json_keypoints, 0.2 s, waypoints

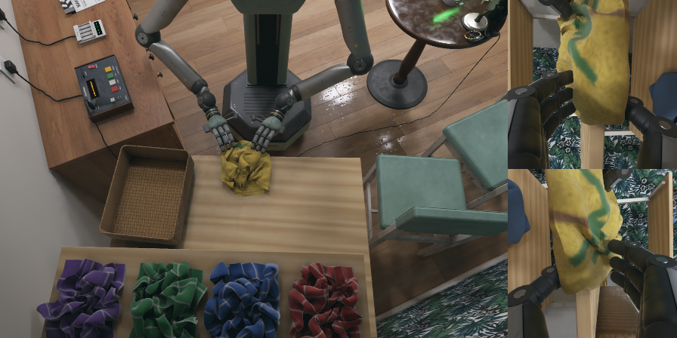R 585 -154 746, 90 42 -7, 7 3 100, 49, tips 0 -38 145, 23 27 147, 0 29 147, -23 30 147. L 586 -29 739, 90 -43 -10, -9 4 -100, 50, tips 0 38 145, 23 -29 147, 0 -30 147, -23 -28 147. Base. Camera 1183 -5 2008, -38 -3 -93, -2 100 -3
{"right": {"points": [476.4, -204.2, 754.7, 582.6, -154.7, 711.5, 587.1, -152.4, 780.4], "thumb": [0.0, -37.8, 145.1], "index": [23.0, 27.1, 146.8], "middle": [0.0, 29.1, 146.9], "ring": [-23.0, 30.3, 147.0]}, "left": {"points": [478.6, 22.0, 750.6, 583.5, -27.7, 704.2, 589.5, -30.8, 773.9], "thumb": [0.0, 37.8, 145.2], "index": [23.0, -28.6, 146.8], "middle": [0.0, -29.9, 147.0], "ring": [-23.0, -27.6, 146.8]}, "base": [0.0, 0.0, 0.000]}

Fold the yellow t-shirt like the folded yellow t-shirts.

{"right": {"points": [476.6, -204.7, 755.8, 583.1, -155.1, 717.4, 586.9, -153.1, 776.6], "thumb": [0.0, -32.8, 145.1], "index": [23.0, 22.1, 146.8], "middle": [0.0, 23.1, 146.9], "ring": [-23.0, 24.3, 147.0]}, "left": {"points": [477.9, 21.9, 752.0, 583.1, -28.2, 710.5, 588.3, -30.8, 770.4], "thumb": [0.0, 32.8, 145.2], "index": [23.0, -23.6, 146.8], "middle": [0.0, -23.8, 147.0], "ring": [-23.0, -21.6, 146.8]}, "base": [0.0, -0.1, 0.000]}
